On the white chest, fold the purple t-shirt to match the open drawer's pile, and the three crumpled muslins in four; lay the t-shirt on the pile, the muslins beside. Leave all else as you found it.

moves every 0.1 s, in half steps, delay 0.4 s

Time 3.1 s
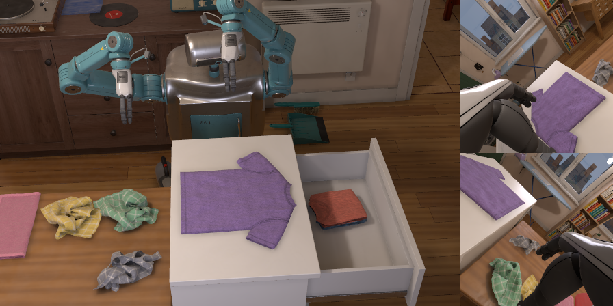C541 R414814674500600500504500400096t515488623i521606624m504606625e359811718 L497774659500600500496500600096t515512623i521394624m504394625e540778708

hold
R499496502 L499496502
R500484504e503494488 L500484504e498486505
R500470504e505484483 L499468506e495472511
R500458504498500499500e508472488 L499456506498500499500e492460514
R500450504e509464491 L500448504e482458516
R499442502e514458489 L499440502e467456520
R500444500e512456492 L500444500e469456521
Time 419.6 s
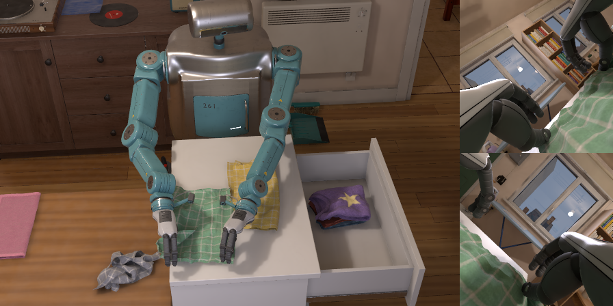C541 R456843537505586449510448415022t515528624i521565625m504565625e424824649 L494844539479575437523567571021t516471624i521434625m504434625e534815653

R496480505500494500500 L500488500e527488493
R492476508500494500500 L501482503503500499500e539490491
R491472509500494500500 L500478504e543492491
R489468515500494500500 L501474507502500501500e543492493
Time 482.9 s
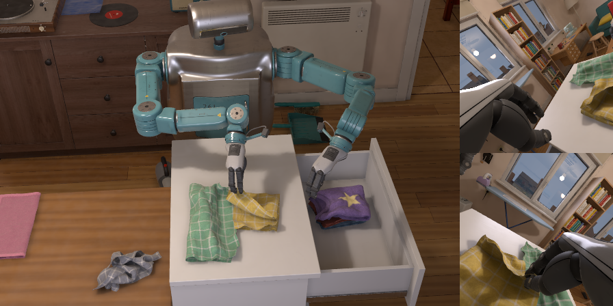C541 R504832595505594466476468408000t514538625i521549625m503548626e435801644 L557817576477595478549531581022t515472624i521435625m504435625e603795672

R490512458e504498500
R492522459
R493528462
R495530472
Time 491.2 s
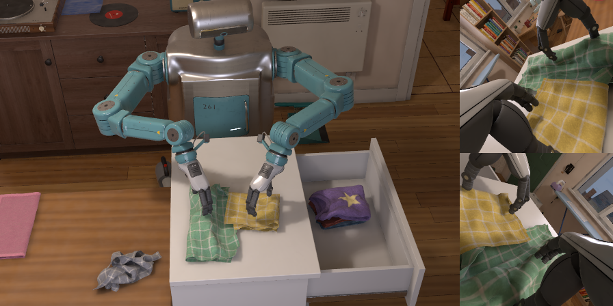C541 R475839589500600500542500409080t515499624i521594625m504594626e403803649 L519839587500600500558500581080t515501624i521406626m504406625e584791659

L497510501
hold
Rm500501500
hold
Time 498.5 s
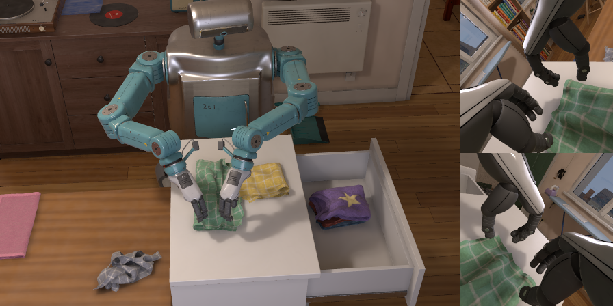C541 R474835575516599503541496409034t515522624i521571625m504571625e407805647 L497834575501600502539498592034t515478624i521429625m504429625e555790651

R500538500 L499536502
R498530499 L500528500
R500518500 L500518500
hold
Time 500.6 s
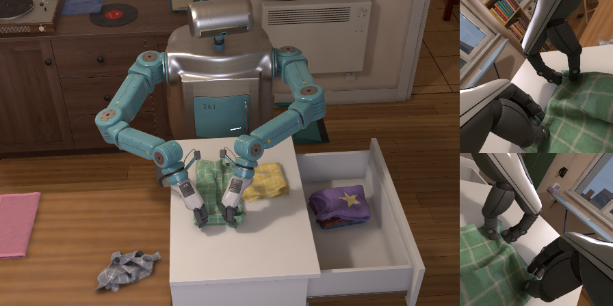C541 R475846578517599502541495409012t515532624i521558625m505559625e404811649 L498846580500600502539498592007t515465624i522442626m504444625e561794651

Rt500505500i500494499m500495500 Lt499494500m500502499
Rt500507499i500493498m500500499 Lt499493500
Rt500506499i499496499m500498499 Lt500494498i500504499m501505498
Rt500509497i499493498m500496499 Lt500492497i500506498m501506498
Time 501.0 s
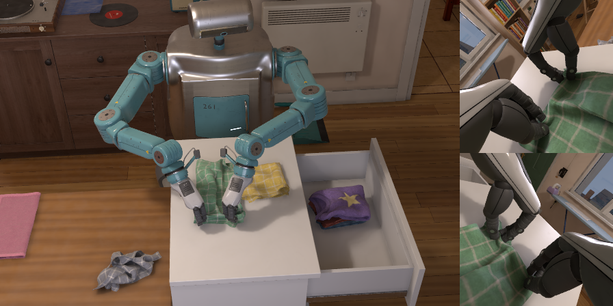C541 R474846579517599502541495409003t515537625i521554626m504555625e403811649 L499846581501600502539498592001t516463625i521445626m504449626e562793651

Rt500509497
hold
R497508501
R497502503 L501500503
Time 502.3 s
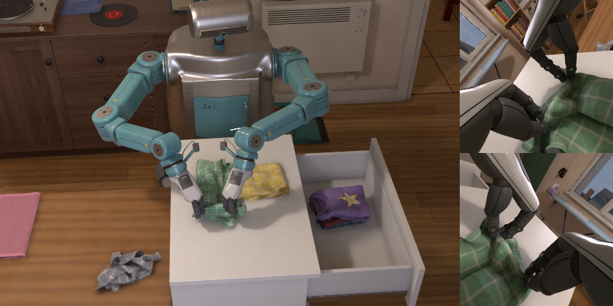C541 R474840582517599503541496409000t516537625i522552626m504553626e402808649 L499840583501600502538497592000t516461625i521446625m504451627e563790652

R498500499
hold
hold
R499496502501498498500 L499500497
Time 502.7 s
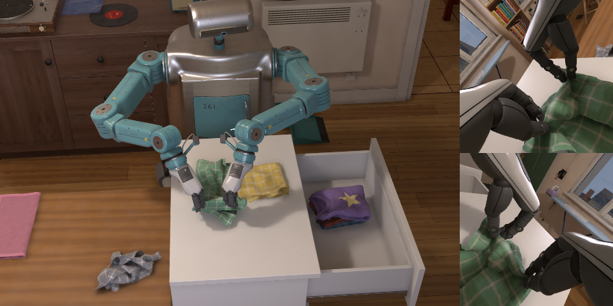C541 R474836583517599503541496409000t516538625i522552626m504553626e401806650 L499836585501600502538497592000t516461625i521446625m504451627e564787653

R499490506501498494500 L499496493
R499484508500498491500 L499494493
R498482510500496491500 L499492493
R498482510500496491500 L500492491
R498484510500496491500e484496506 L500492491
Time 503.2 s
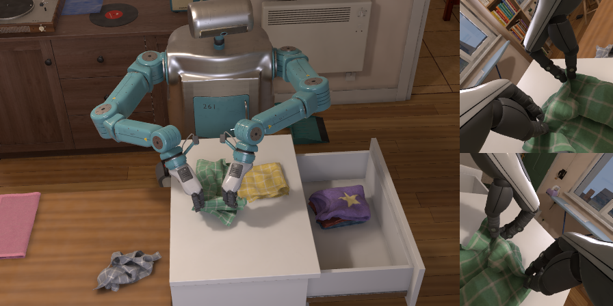C541 R474836583517599503541496409000t516538625i522552626m504553626e401806650 L499835585501600502538497592000t516461625i521446625m504451627e564787653

R498488505500498491500 L500494496
R498494504
L501500498
hold
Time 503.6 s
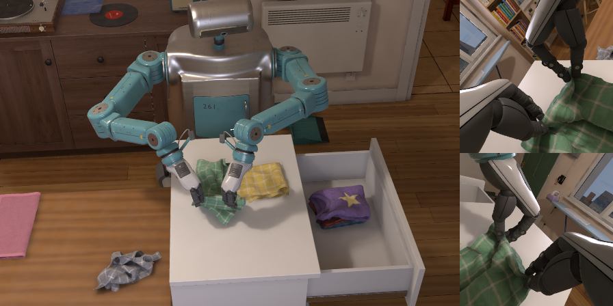C541 R474832585523597503543493410000t516538625i522552626m504553626e398807651 L498834583501600502538497592000t516461625i521447625m504451627e562787652

hold
hold
hold
L502502501
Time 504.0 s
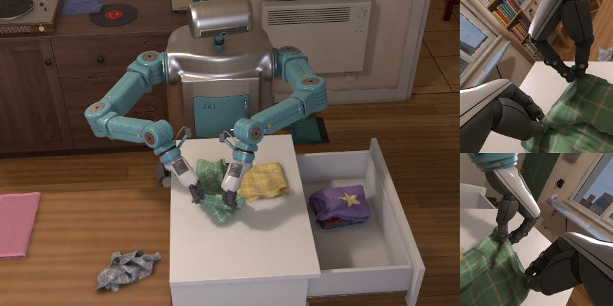C541 R474830586527596503544491410000t516538625i522552626m504553626e396806652 L498833582501600502539497592000t516461625i521447625m504451627e562786652

hold
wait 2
L502498496t499496498i499500500m500500499
L501498494t499511500i500487501m499487500
L500496491503504499500t499526500i500473501m499470500
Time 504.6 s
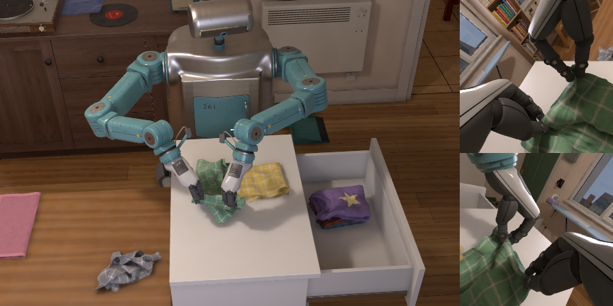C541 R474830586527596503543491410000t516538625i522552626m504553626e396806652 L498833582501600502539497592000t516461625i521447625m504451627e562787652

L499496493504506500500t499530500i500478500m500468499
L499496493504506500500t500521499i500481499
L499494493504508500500
L497494492504508500500
L496496494504506500500m500499500
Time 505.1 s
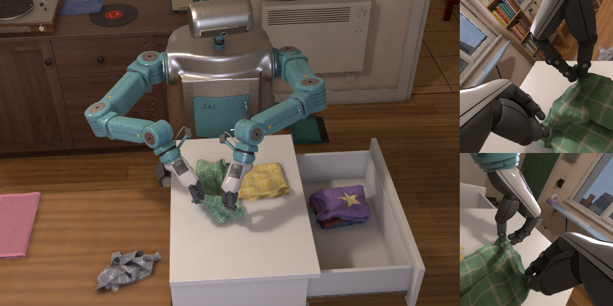C541 R473830586527596503543491410000t516538625i522552626m504553626e396806652 L499833581501600503539497592018t515470625i521435626m504438627e561787652

L496496494504506500500
L496494494504506500500
L496496494504506500500
L495496496504506500500
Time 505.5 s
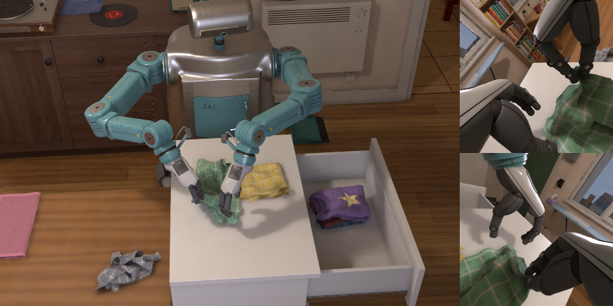C541 R473830586527596503543491410000t516538625i522552626m504553626e396806652 L498832580502600507544493589059t515490624i521416625m504416625e557788651

L495496496506506501500
L493496497506508501500
L494498495504508500500
L493498497504506500500
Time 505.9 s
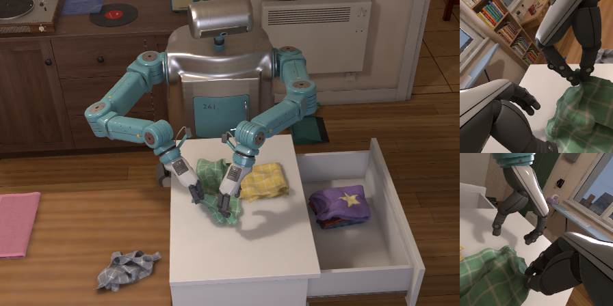C541 R473830586527596503543491410000t516538625i522552626m504553626e396806652 L497831579502599510548490587060t515491624i521416625m504416625e553788651

L493498497504506500500
L492498499504506500500
L491498496504506500500
L492500499504506500500
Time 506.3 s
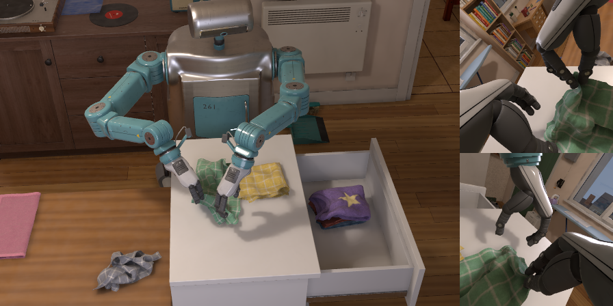C541 R473830586527596503543491410000t516538625i522552626m504553626e396806652 L496830578503599514553487584060t515491624i521416625m504416625e547789651

L491502500504506500500
L495500502503504499500e444500512
L497500503e467500510
hold
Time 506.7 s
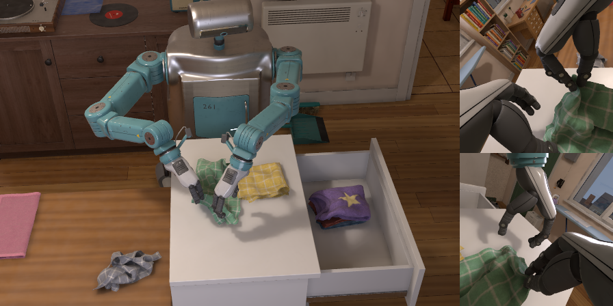C541 R473830586527596503543491410000t516538625i522552626m504553626e396806652 L495830578503598517556484581060t515491624i521416625m504416625e539790651

hold
hold
hold
hold
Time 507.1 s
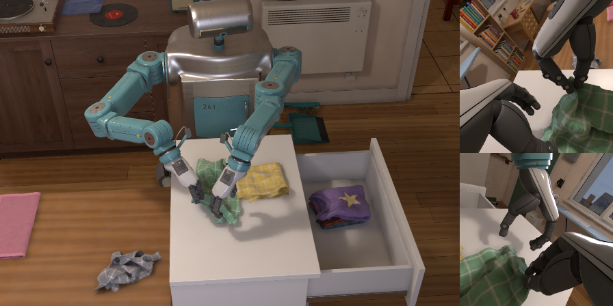C541 R473830586527596503543491410000t516538625i522552626m504553626e396806652 L493830578504598519559482579060t515491624i521416625m504416625e529790653

R500494509502500501500 L502496501t500496500i500503500m500503500e515498496
R499486517 L502492501t500497500i500501500m500501500e530496496
R499478528504500502500 L503488503t500494500i500503500m500502500
R499476537505500502500 L502486505t500497500i500503500m500503500
R499476541 L501486507t500497500m500502500
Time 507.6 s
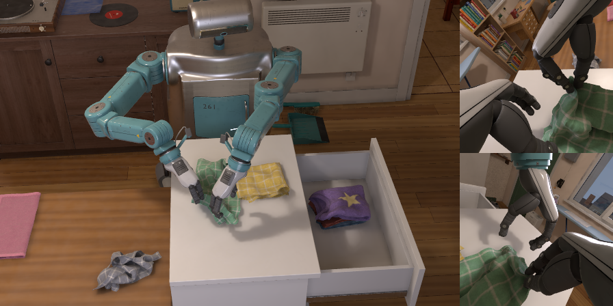C541 R473830586527596503543491410000t516538625i522552626m504553626e396806652 L494830578504598519558482579060t515491624i521416625m504416625e528790653

R498482543504500502500 L500490511t500499500m500502500
R498488543505500502500 L501494512t500497500i500502500
R500492544507500503500 L500496515t500501500i500501500
R500496544507500503500 L496496518500502500500t500501500
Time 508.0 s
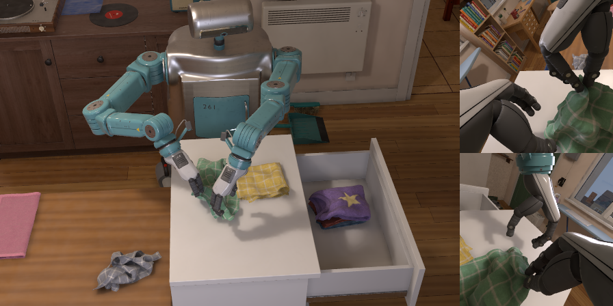C541 R473827591526596505544493410000t516538625i522552626m504553626e394804652 L494828578504598519558482579054t515487624i521418625m504418625e534788652

R498498543505498502500 L494498519501506498500
R498500543505498502500e485490509 L489500524502506496500
R498504545507500503500 L486500527503506497500
R499508546507500503500 L484500532503506497500
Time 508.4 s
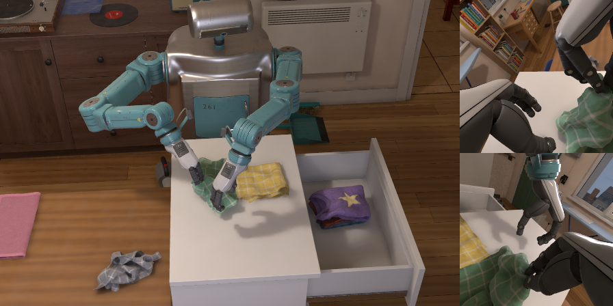C541 R473824600524597508543497410000t516538625i522552626m504553626e391803654 L494826581504598519558482579049t515484624i521421625m504420625e542787651

R500510544507500503500 L481500533
R497510536505500502500 L483500528501504498500
R499508528504498502500 L487500520501504498500e504490502
L492500512
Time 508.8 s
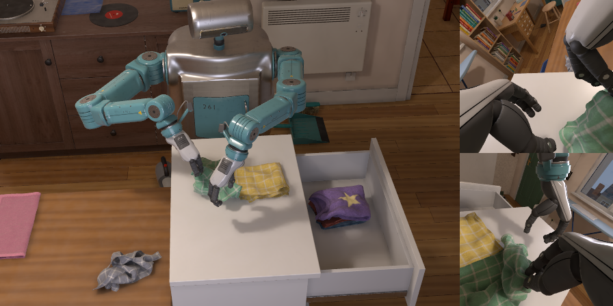C541 R472824610522597513544502410000t516538625i522552626m504553626e389801656 L492826586507598520561480577050t515486624i521421625m504420625e546786651

R500502504502500501500
hold
hold
hold
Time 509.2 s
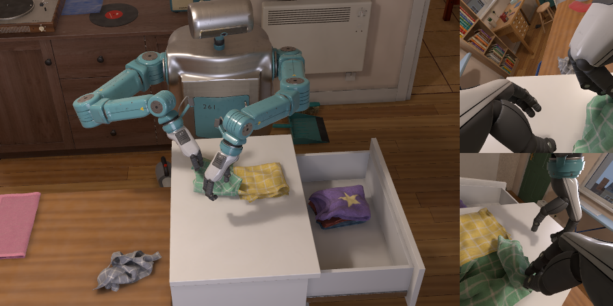C541 R472826618521596516544506410000t516538625i522552626m504553626e386802657 L489826592509597520563478574050t515486624i521421625m504420625e548785652

hold
R500502504 L496500505501502498500t500498500i500501500
R500506511503500499500 L492500512502504496500t500495500i500504500m500502500
R500512520505500498500 L487498518502508496500t500499500i500501500m500501500
R500514524507500499500 L485500524502510495500t500495500i500503500m500502500
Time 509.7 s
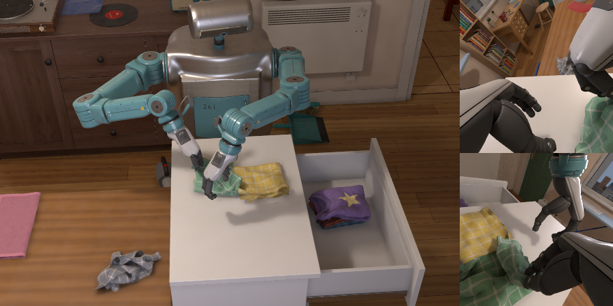C541 R472826619520596517544507410000t516538625i522552626m504553626e387802657 L488826592509597521563478574050t515486624i521421625m504420625e548784652

R499516526507500499500 L483500528504510495500t500501500i500500499
R498514525508500497500 L483500529504508495500i500500499
R499514526508500497500 L485498528502508495500t500502500i500499500
R500514524507500499500 L486498527502510495500
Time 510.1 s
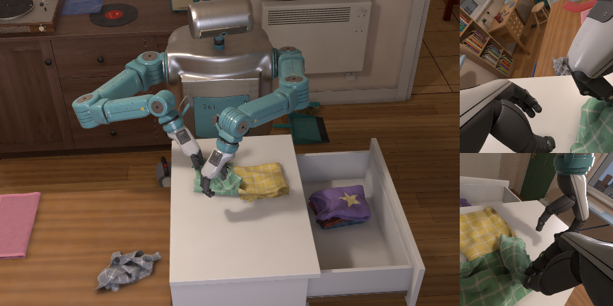C541 R472827621521596519544508411000t516538625i522552626m504553626e386802658 L487826595512597521565477572045t515483624i521423625m504422625e548784652

R500512520507500499500 L488498523502508495500
R500510515 L491500516502506496500
L494500508
hold
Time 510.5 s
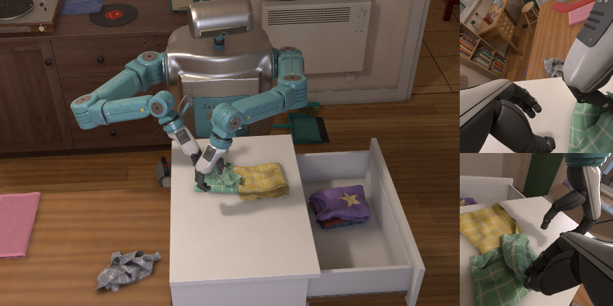C541 R472831627522594525544513411000t516538625i522552626m504553625e384804659 L484825601518596522569472567045t515483624i521423625m504423625e546783652

hold
hold
hold
R502504505504502502500
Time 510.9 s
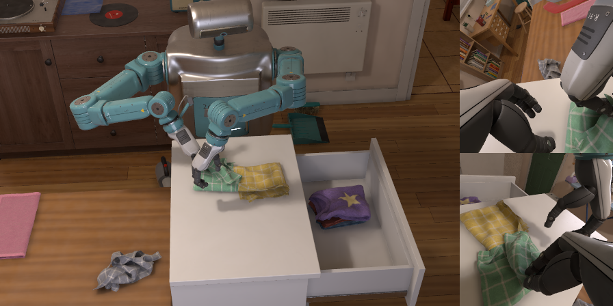C541 R472832630523594527544514411000t516538625i522552626m504553625e383805660 L482825604521595522571470564045t515483624i521423625m504423625e545783652

R504510511506502505500
R505516518509502509500
R507518523511502509500
R508520526513504510500
R508520526513504510500
R506518520511504509500
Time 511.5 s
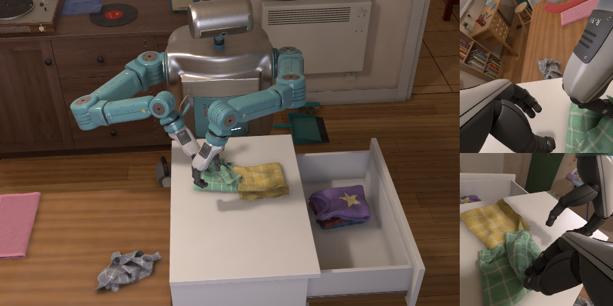C541 R473833631522593529543517411000t516538625i522552626m504553625e384805659 L482825604521595522571470564045t515483624i521423625m504423625e545783652

R504512515508502506500
R501506507
R501502503502500501500
hold
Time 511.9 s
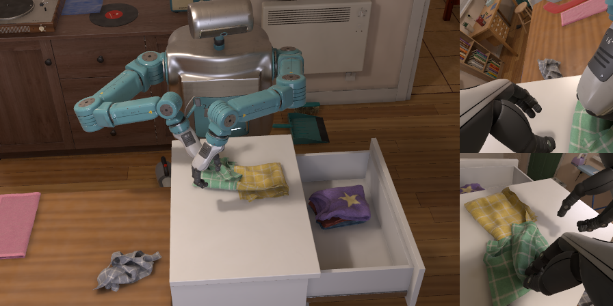C541 R474837636517592536540527412000t516538625i522552626m504553625e387805657 L482825604521595522571470564045t515483624i521423625m504423625e545783652

hold
hold
hold
Rt500502499i499501500m500504500
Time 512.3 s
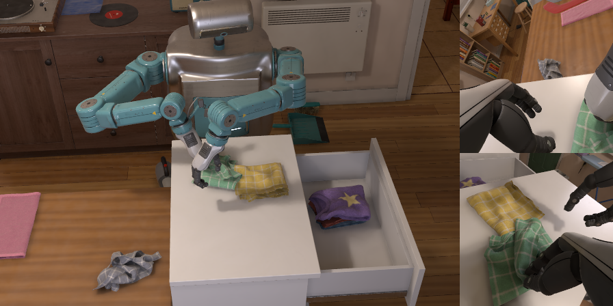C541 R474839639514591540538533413000t516538625i522552626m504553625e389806656 L482825604521595522571470564045t515483624i521423625m504423625e545783652

Rt500490499i499514501m500514500
Rt500482499i499520500m500521500
Ri500520499
hold
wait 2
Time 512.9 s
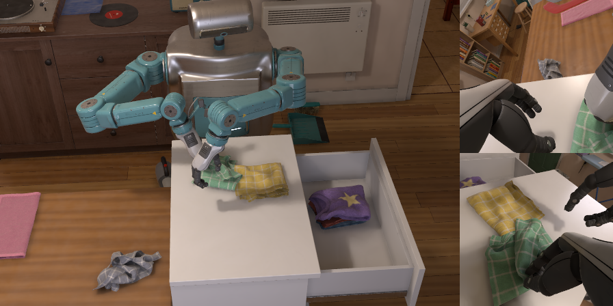C541 R475839639514591540538533413004t516537625i521554626m504557625e389805656 L482825604520595522571470564045t515483624i521423625m504423625e545783652

hold
hold
hold
hold
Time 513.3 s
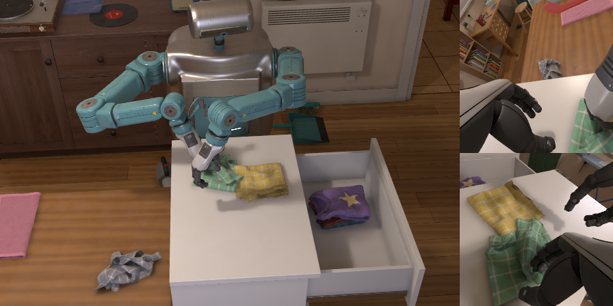C541 R475839639514591540538533413038t515521624i521573626m504574625e389805656 L482825604520595522571470564045t515483624i521423625m504423625e545783652

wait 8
R498484499
R496468498
R491452496
R487448494497500501500e494468504
R478452495488498503500
R474460495481496504500
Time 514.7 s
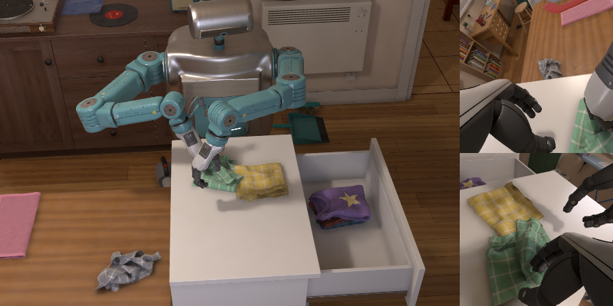C541 R474837639514591540538533413040t515520624i521574625m504574625e389805656 L482825604520595522571470564045t515483624i521423625m504423625e545783652

R465468495477494503500
R457472494477494503500
R448474494476494505500
R442474494476496505500
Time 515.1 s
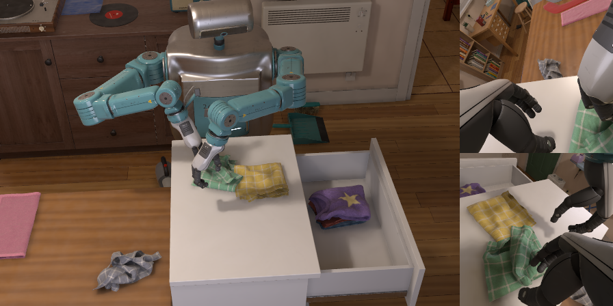C541 R472828637513592537538530412040t515520624i521574625m504574625e388799656 L482825604520595522571470564045t515483624i521423625m504423625e545783652

R433480492476496505500
R425482491474494504500
R417488489476494505500
R415490489476496505500
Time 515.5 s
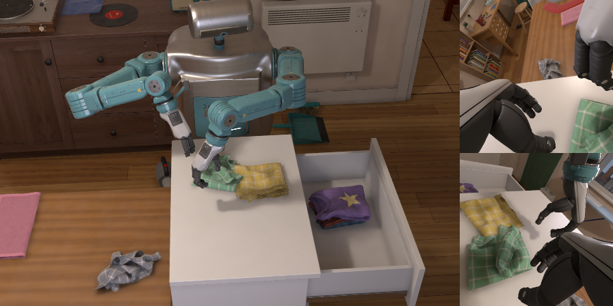C541 R461821635509598519541514410040t515520624i521574625m504574625e381796662 L482825604520595522571470564045t515483624i521423625m504423625e545783652

R425494491481496503500
R444498493486496502500
R469500495
hold
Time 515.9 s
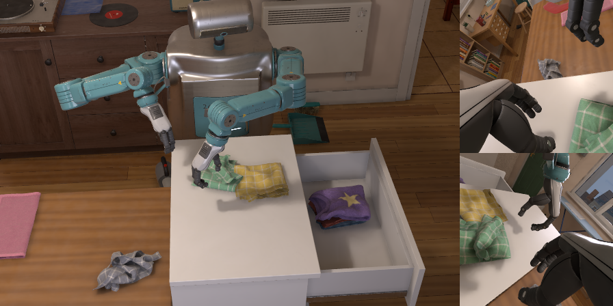C541 R445818633505600501544498410040t515520624i521574625m504574625e369798674 L482825604520595522571470564045t515483624i521423625m504423625e545783652

R500500500
hold
hold
L500500515503502497500t500502500i500498500m500498500
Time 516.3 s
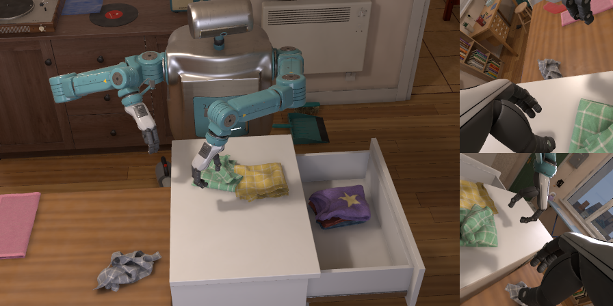C541 R435817631504600492546491412040t515520624i521574625m504574625e361800686 L482825604520595522571470564045t515483624i521423625m504423625e545783652

L499502532506504492500
L498502549508504486500t500502500i500498500e498486504
Re498494504 L495504559512504483500e495482506
L497506560512506483500
L498508554512508483500
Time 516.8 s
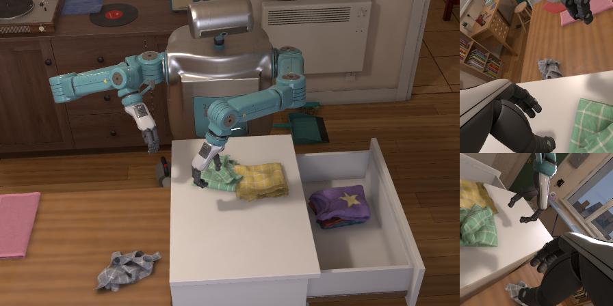C541 R435817631504600492546491412040t515520624i521574625m504574625e361800686 L482825604521595523571469564045t515483624i521423625m504423625e545783652

L500512544513506482500
L501512533513506482500
L503516523510504487500
L505524518506504492500
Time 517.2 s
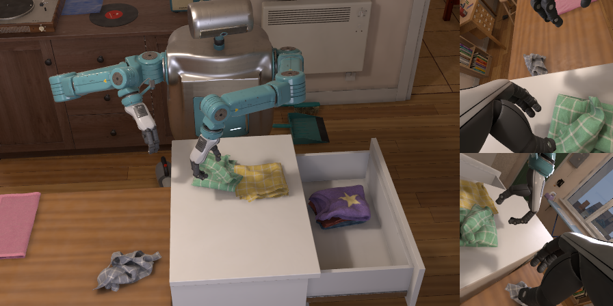C541 R435817631504600492546491412040t515520624i521574625m504574625e361799687 L482826617532590529569457558049t515485624i521421625m504421625e545780653

L509538510
L510548507501500498500e514532489
L509546504e514534489
L505536502
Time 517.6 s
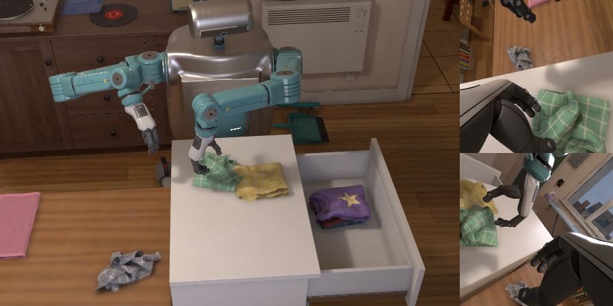C541 R435817631504600492546491412040t515520624i521574625m504574625e361799687 L483828624544583534566445551049t515485624i521421625m504421625e541780653

L504520502
L502506501
hold
hold
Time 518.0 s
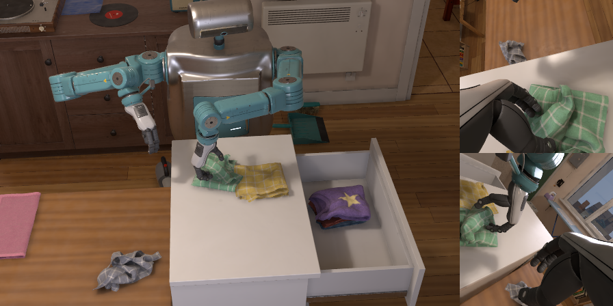C541 R435817631504600492546491412040t515520624i521574625m504574625e361799687 L485837626546582535565442550049t515485624i521421625m504421625e543785652

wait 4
L499502502
L498504505
L500504509
L503502512
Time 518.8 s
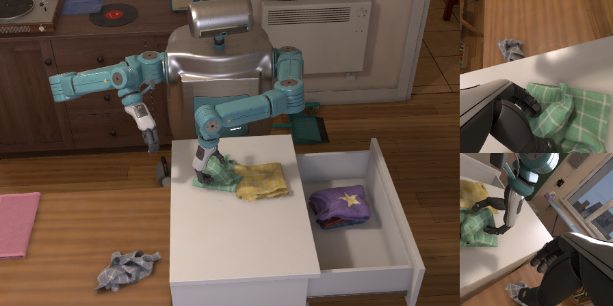C541 R435817631504600492546491412040t515520624i521574625m504574625e361799687 L485839626546582535565443550049t515485624i521421625m504421625e544787651

L507502514
L510500513
L511498509
L512496508
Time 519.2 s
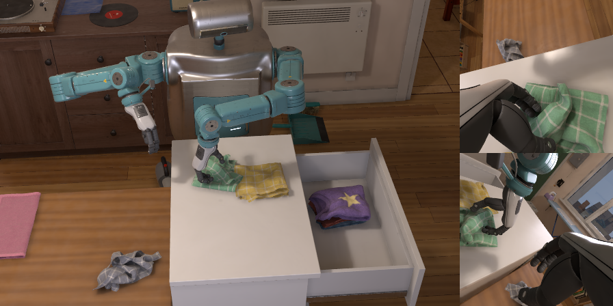C541 R435817631504600492546491412040t515520624i521574625m504574625e361799687 L485840627546582535565443550049t515485624i521421625m504421625e545787651

L511494509
L511494509
L512492508
L510492507
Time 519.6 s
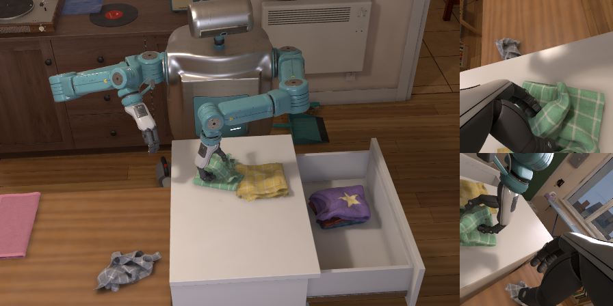C541 R435817631504600492546491412040t515520624i521574625m504574625e361799687 L487840630546582534565443550049t515485624i521421625m504421625e548787651

L509492504
L507492503
hold
hold
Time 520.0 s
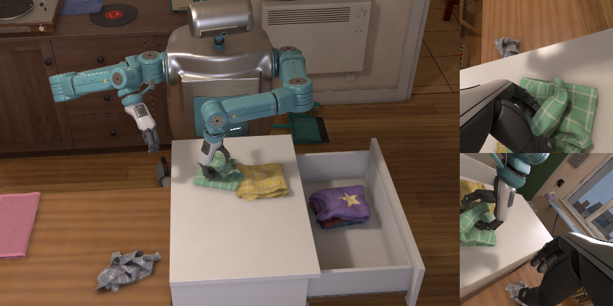C541 R435817631504600492546491412040t515520624i521574625m504574625e361799687 L489838632546582534565443550049t515485624i521421625m504421625e551786651

hold
hold
hold
L502496501
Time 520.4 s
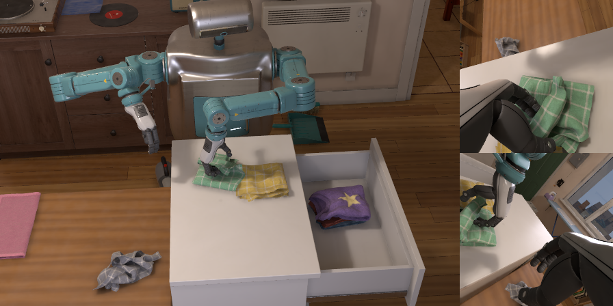C541 R435817631504600492546491412040t515520624i521574625m504574625e361799687 L491837632546582535565443550049t515485624i521421625m504421625e553785652

L505492502
L511488505
L513486506
L515486507
L516486509
L515488511
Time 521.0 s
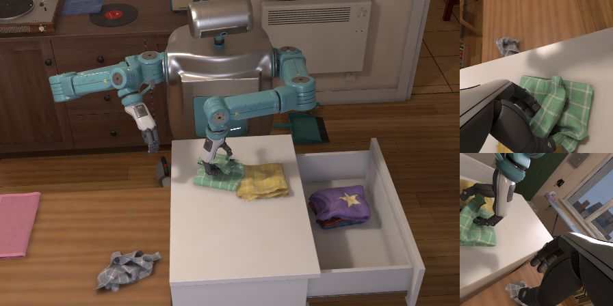C541 R435817631504600492546491412040t515520624i521574625m504574625e361799687 L491836633546582535565443550049t515485624i521421625m504421625e553785652

L515490511
L513492510
L509494509
L505498504
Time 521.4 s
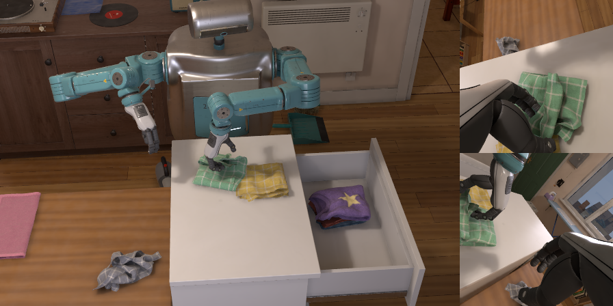C541 R435817631504600492546491412040t515520624i521574625m504574625e361799687 L494834634546582535565443550049t515485624i521421625m504421625e556783652

hold
hold
hold
L501500503
